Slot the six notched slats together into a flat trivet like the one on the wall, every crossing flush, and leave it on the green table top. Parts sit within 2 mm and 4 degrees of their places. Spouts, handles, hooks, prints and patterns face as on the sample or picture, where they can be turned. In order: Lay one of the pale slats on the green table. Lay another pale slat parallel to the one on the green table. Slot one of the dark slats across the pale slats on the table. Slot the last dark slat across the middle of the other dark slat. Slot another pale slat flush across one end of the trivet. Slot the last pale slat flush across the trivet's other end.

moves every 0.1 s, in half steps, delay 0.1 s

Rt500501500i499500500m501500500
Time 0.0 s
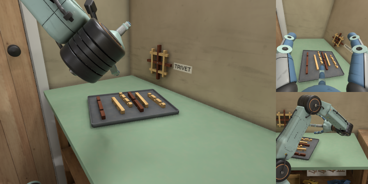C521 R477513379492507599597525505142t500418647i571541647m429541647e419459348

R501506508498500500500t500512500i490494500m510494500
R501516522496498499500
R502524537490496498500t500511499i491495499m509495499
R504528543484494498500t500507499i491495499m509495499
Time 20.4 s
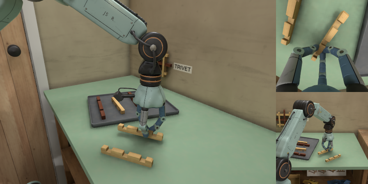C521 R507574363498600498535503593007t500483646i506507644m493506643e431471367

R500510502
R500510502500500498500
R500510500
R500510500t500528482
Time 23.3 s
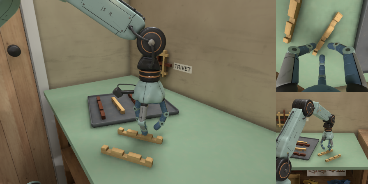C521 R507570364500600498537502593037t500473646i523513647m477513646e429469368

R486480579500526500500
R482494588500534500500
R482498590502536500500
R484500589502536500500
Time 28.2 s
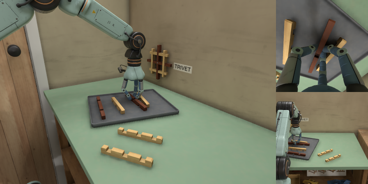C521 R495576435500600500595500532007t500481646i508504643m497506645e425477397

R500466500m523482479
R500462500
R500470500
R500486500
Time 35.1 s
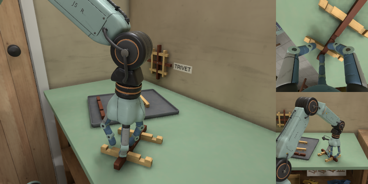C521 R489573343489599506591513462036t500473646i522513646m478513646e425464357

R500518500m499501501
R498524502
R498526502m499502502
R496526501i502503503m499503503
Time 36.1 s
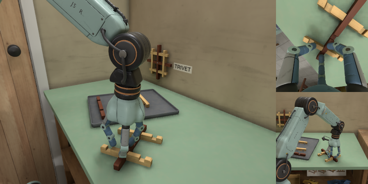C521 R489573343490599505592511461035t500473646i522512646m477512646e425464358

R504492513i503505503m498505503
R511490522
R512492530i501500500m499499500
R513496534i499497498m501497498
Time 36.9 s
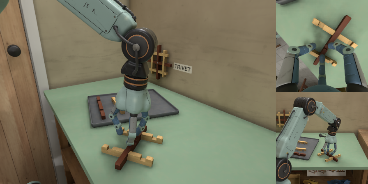C521 R493571354488599505591513461037t500473646i523513647m477514646e426465361

R513500536
R515500535
R512504530
R509508524
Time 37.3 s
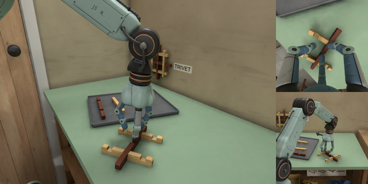C521 R496571362488599505591513461037t500473646i523513647m477513647e428467364

R506510513
R503514505
R500516500
R498516500
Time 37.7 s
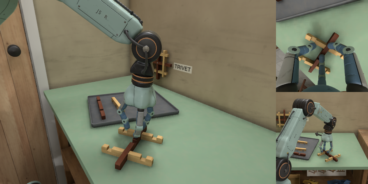C521 R498573364489599506591513461036t500473646i523512646m478512646e429469366

R498522500m499502501
R498526500500500502500i499502501
hold
Ri499504502m499505502
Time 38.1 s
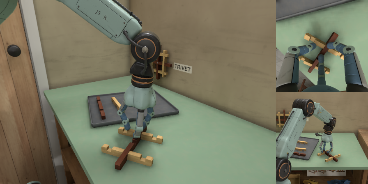C521 R498574364490599505592511461035t500473646i523511645m477510645e429469366

Rm499505503
Ri499505503m499506503
R496522499m499506504
R496506499i499506503m499507504
R496488501
R493468509500496502500i500505502m498506502
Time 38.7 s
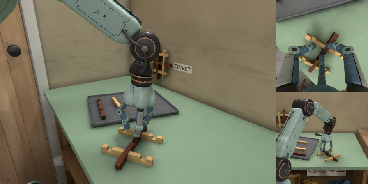C521 R497573364489599505591512461037t500473646i523514647m478514647e429468366

R483454522500492500500i500499500m499501500
R465464543500484498500i500497499m500497499
R454480564499474496500m501496498
R449492571499468496500i500498499
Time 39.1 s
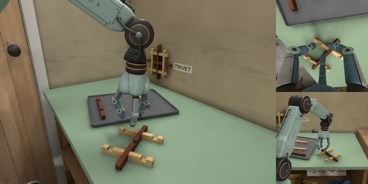C521 R492566371490599504595511470038t500473646i523515648m476515648e424463368

R447498571499466496500
R447500571499466494500
R447500571499468494500
R446500573501466494500
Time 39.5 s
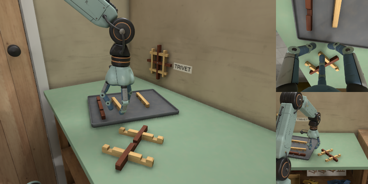C521 R481565386494600500600506494037t500473646i523513647m477513646e414456375

R447500571501466494500
R447500569501468496500
R449504567503470496500
R454510560503474496500
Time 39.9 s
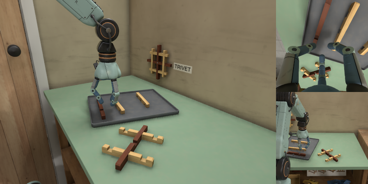C521 R470565402499600499598502519037t500473646i523513647m477513646e406452380

R460516552501480496500
R469516542500488498500
R479516529
R490510515
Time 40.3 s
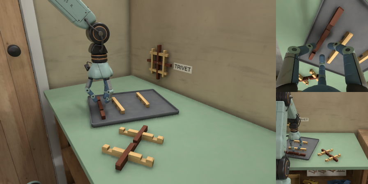C521 R463568413501600499595499531037t500473646i523513647m477513646e402451384

R497502504502500500500
hold
hold
R500514500
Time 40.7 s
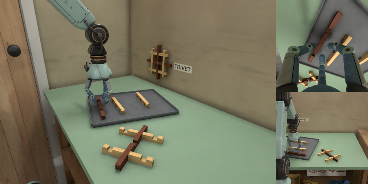C521 R462569414501600500595499531037t500473646i523513647m477513646e402451384

R500528500502500500500
R500532500
R498528500
R498516500
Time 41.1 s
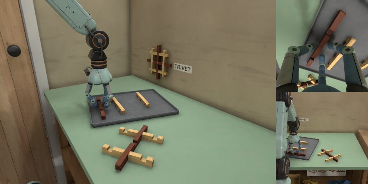C521 R462575414501600501595499531037t500473646i523513647m477513646e404453385

hold
hold
Rt500504500i495497500m504497500
hold
Rt500504500i495497500
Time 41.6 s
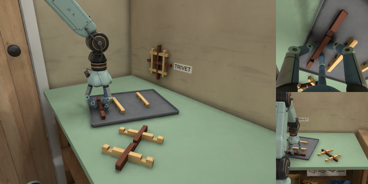C521 R462576414501600501595499531033t500475646i521512647m479512647e405453386

Rt500504500i495497499m504498500
Rt500504500i495497499m504498500
Rt500504500i495497500m504498500
Rt500504500m504498500
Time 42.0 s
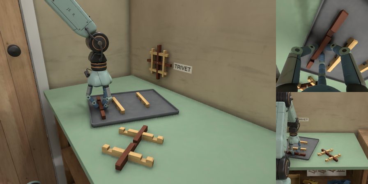C521 R462576414501600501595499531021t500480646i515509646m483510647e405453386

Rt500499500i501500500m504498500
Rt500499500m505497500
Rm505497500
Rm505497500
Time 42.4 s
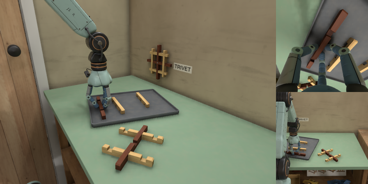C521 R462576414501600501595499531019t500480647i515509647m487508647e405453386

Rm506496499
Rm506496499
Rm506496499
Rt500502499i499499499m503497498
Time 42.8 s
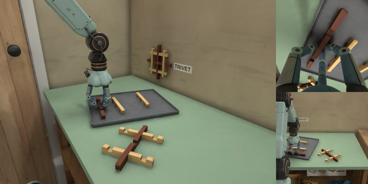C521 R462576414501600501595499531017t500479647i515509647m491506648e405453386

Rt500505498i496498498m506496496
R500500500m505496496
R500486500
R500472500
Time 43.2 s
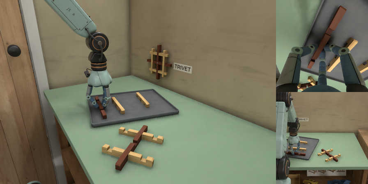C521 R462576414501600501595499531013t500479647i512507645m493506647e405453386

R502464500
R500464500
R500478500
R500492500500500502500
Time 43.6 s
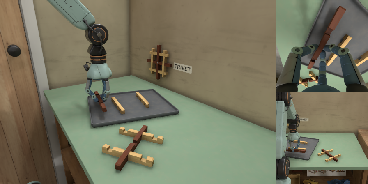C521 R462568414501600501595499531013t500480647i512507645m493506647e402451384

hold
hold
R508480489500498500500
R516464476500494500500
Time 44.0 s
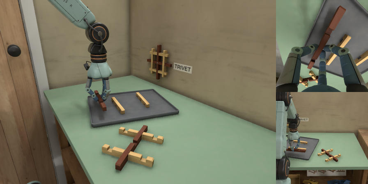C521 R462568413500600501595500532013t500480647i512507645m493506647e401451384

R530470452500484500500
R543486432500476500500
R550496423500470502500
R550498423500466502500
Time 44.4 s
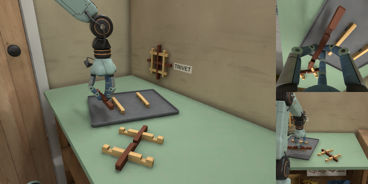C521 R469562402500600501590500544013t500480647i512507645m493506647e401449380

R548500422500466500500
R548500422500466500500
R548500422500466500500
R550500423498466500500
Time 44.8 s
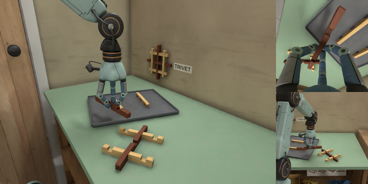C521 R479562385498600501576500565013t500480647i512507645m493506647e407452375

R550500423498466500500
R550502423498466500500
R548502424498468502500
R548504426500470500500
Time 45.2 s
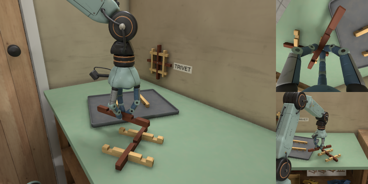C521 R490562368498600500557501582013t500480647i512507645m493506647e415456370

R540516435500476500500
R530530450498486500500
R518536472498494500500
R508534489
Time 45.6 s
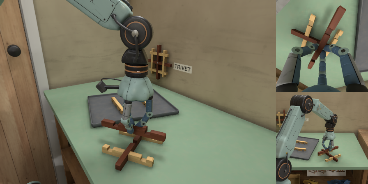C521 R497567355497600499544502590013t500480647i512507645m493506647e423462364

R502520498
R500506500
hold
hold
R502502500498500500500
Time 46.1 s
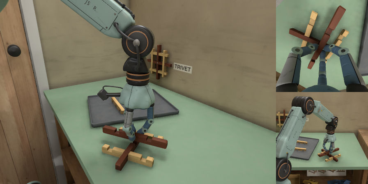C521 R498570354497600499544502590013t500480647i512507645m493506647e425464364

R504506501496500499500
R504510501
R502512498
R500512498
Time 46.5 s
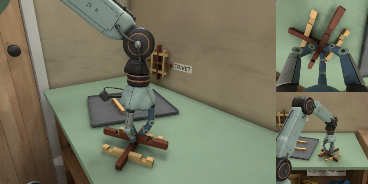C521 R499572354497600497544503590013t500480647i512507645m493506647e426465364

R500510500
hold
hold
hold
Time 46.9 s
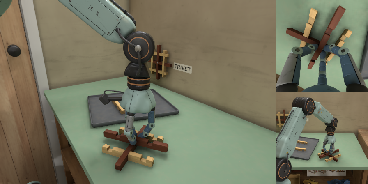C521 R499573354498600497544503590013t500480647i512507645m493506647e427466364

Rt500503499m502497498
Rt500500499i505503501m495501499
Rt500495500i510505502m487505500
Rt500494500i511506502m485506500
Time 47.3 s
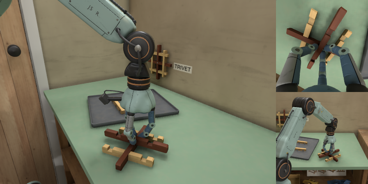C521 R499573354498600497544503590016t500479646i514508645m491507646e427466364

Rm487506500
Rm493504500
hold
hold
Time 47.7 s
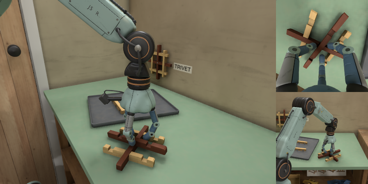C521 R499573354498600497544503590037t500474647i523513647m477513646e427466364

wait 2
R500488500496504501500
R498476498491508503500
R495476493490510502500
R488484486489510504500
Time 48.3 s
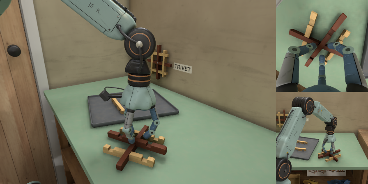C521 R499571354497600495547506588037t500473647i523513647m477514646e426465365

R486496484491510505500
R488504486493508503500
R493510491496504501500
R498512498
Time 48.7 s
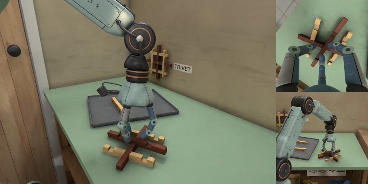C521 R496569351493599489552513584037t500473647i523513647m477514646e425464365

R500514500
R500514500
R500518500m500500501
R498522500
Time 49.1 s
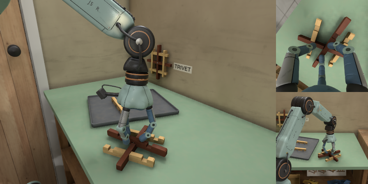C521 R496571350494599488553514584037t500473647i523512646m477513646e426465365

R498526498i499502501m501502502
R498530498i499503501
Ri499504502
R496530497m501504503
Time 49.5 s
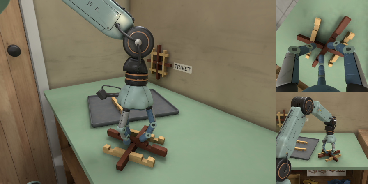C521 R496571351495599489553512584036t500473647i524510645m477511645e426465365

Ri498506503
Rm500505503
Ri498507503m500506503
R496524497
R496518497i498508503m500507503
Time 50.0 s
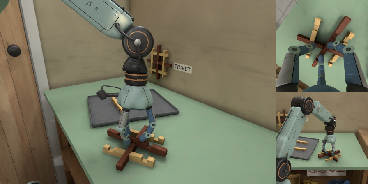C521 R496571351495599489553512584036t500473647i524511646m477511646e426465365

R498512498i498508503
R498506498m501506503
Ri499507502
hold
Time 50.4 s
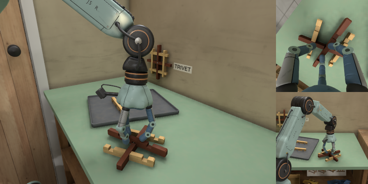C521 R495570350494599488553513584038t500473647i522515648m477515648e425464365

R500510500i500503501m500502501
Ri501502500m499502500
Rm498501500
hold
Ri503501500m497500500
Ri503500500
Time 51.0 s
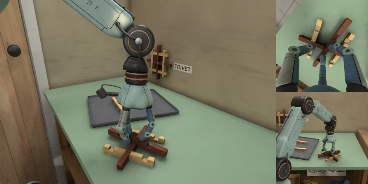C521 R496570350494599488553513584037t500473647i520517647m479516647e425464365

R502508500500496502500m497499500
R502506500500490502500i504499501
R502504498498486502500i504499501m496499501
R502502498498486500500i504498501
R504502499500486500500i505497501
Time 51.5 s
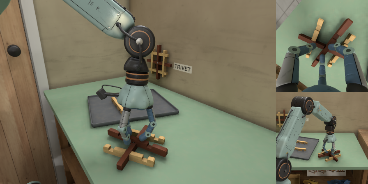C521 R496570350494599487548514587036t500473647i521516646m478514646e426465365

R504502499500486500500m497501501
R502502500500490500500i503498501
Ri499500500m500500501
Rm502500500
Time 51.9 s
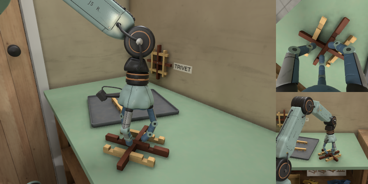C521 R497571350495599487539514591039t500473647i526513647m475514647e425465365

Ri497500499m502499499
R500498500
R501484508
R503468519500502500500
R505466545502510500500
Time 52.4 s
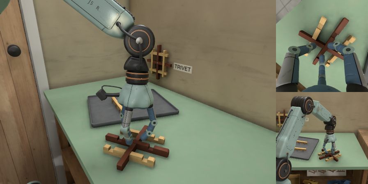C521 R497569351495599487539514591037t500473647i523513646m477513646e425464365

R507478572502518500500
R509490588504524499500
R508498592505530497500
R508500592505532497500
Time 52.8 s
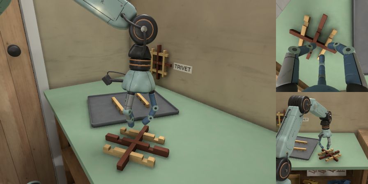C521 R498564365494599489550512586037t500473647i523513646m477513646e424464370

R508502592505530497500
R508502592505530497500
R508500594505532497500
R508500592505530497500
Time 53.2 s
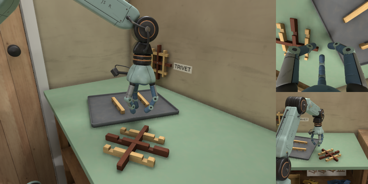C521 R500564385495600493569509572037t500473647i523513646m477513646e425467377

R508500592505530497500
R508502592505532495500
R508502592505532495500
R508504592503530494500
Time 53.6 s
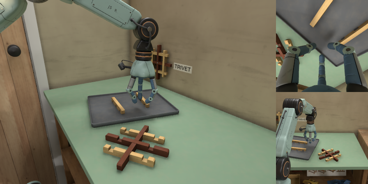C521 R503564405497600497584505554037t500473647i523513646m477513646e427471384

R508508590503528494500
R506514580503522496500
R506518568502516498500
R506518554502508498500
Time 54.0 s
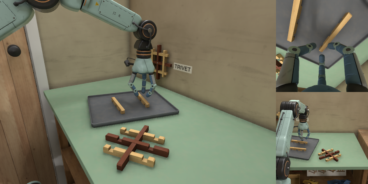C521 R505566424499600499593501536037t500473647i523513646m477513646e429478392

R504516539500504498500
R501510522
R501504508
hold
